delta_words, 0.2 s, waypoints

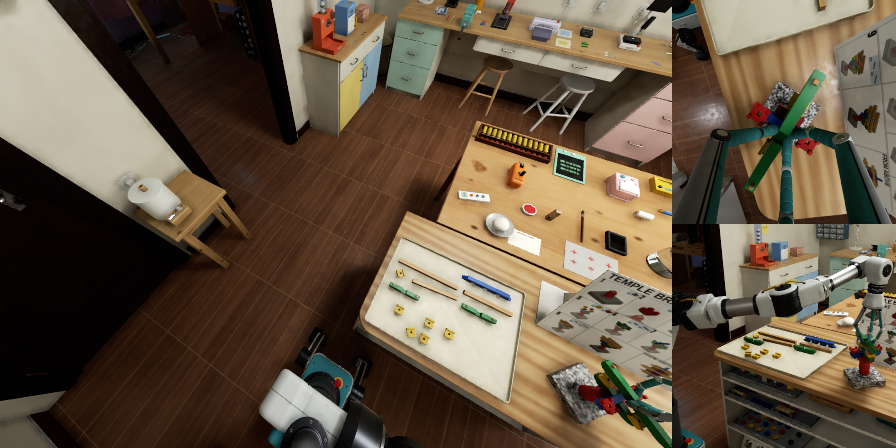R 799 763 -128, -9 100 -3, 95 9 30, 11, tips 0 -16 200, 6 8 197, -6 8 197. Base. Camera 931, -1 88 48, 100 1 0

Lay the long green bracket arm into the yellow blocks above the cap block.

R down 4 away 2 close 11t500512496i495493497m504492497
